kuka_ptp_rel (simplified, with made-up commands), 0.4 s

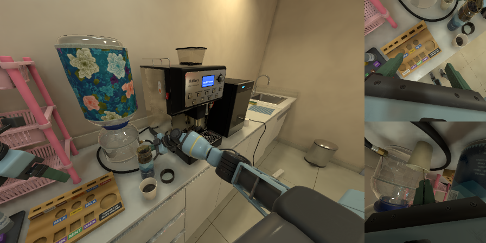R joints 69 20 -55 47 107 -49 84, 680 -103 106, 42 77 -48, -86 18 -47, 1. L joints 101 51 -74 113 88 -84 28, 464 193 291, 36 -23 -90, -56 -83 -1, 100. Torso joints 519. Base. Head -26 27. Camera 90 -41 574, 80 -39 -45, -44 -90 0

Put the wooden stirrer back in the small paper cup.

R: PTP_REL {A1 0.25, A2 -3.79, A3 1.76, A4 -7.92, A5 1.27, A6 -1.10, A7 -6.29}
R: GRIP(4.1)
L: PTP_REL {A1 0.03, A2 -0.03, A3 0.00, A4 0.09, A5 -0.01, A6 -0.03, A7 0.11}
